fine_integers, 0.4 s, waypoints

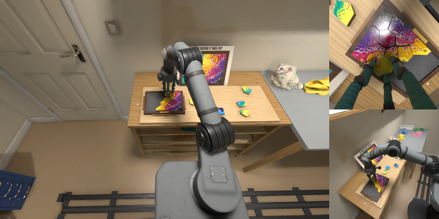R 668 122 89, -1 -1 -100, -99 13 1, 47. Base. Camera 12 167 813, 58 -2 -82, -3 -100 0
66806,12154,8899,20587,-23546,-35,4730,0,0,0

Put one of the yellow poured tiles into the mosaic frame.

68485,14088,7714,23670,-20538,-64,4157,0,-12,0
